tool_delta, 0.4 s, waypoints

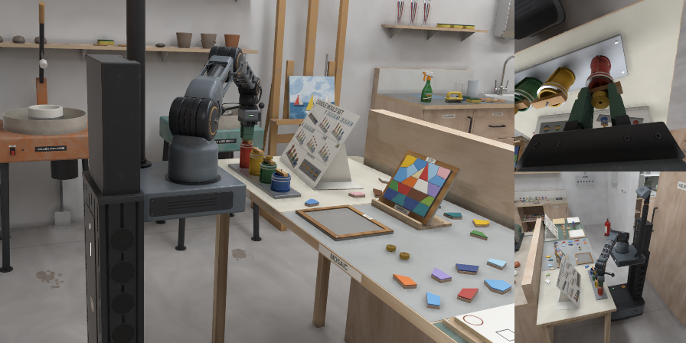R -16 440 2106, 0 100 -1, -28 1 96, 25. Base. Camera 1426, 1 27 96, 100 -5 0

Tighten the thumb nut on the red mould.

R500500500500500602475 B500500500
